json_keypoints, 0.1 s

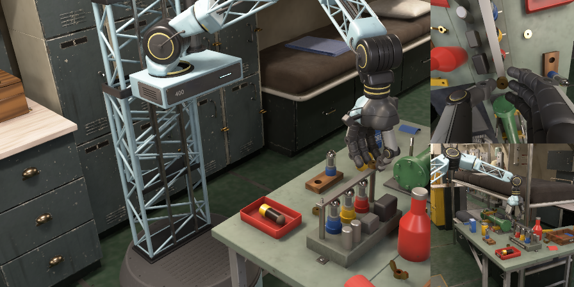R 854 43 167, 1 1 -100, -97 23 -1, 23, tips 0 -24 176, 30 18 177, 0 23 178, -30 18 177. Camera 1500 -961 826, -70 55 -45, 65 76 -9
{"arm": {"points": [853.3, 41.9, 287.3, 875.1, 37.7, 167.4, 833.2, 47.7, 167.2], "thumb": [0.0, -23.6, 175.5], "index": [30.3, 18.1, 176.9], "middle": [0.0, 22.8, 178.5], "ring": [-30.3, 17.9, 176.9]}}

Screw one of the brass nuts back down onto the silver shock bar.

{"arm": {"points": [852.2, 40.1, 288.1, 874.9, 41.9, 168.2, 830.8, 40.3, 168.0], "thumb": [0.0, -23.7, 175.4], "index": [30.3, 19.1, 176.9], "middle": [0.0, 23.5, 178.2], "ring": [-30.3, 18.7, 177.0]}}
